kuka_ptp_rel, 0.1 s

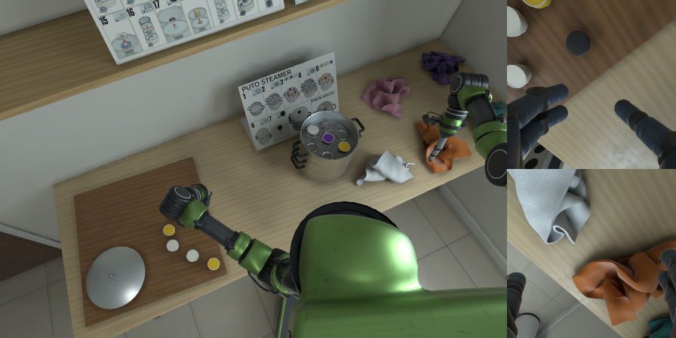R joints -4 58 21 3 -115 4, 695 -172 181, 7 1 -100, 100 0 7, 126, tips 0 -75 146, 12 74 147, -12 74 147. L joints 70 5 102 36 -100 105, 271 595 140, -8 2 -100, 97 -23 -8, 45, tips 0 31 146, 12 -30 147, -12 -30 146. Torso joints 733. Base. Camera 13 306 1131, 41 13 -90, 21 -98 -5

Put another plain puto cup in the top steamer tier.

L: PTP_REL {A1 2.66, A2 1.56, A3 -3.17, A4 0.04, A5 0.08, A6 -2.59}
L: GRIP(44.6)
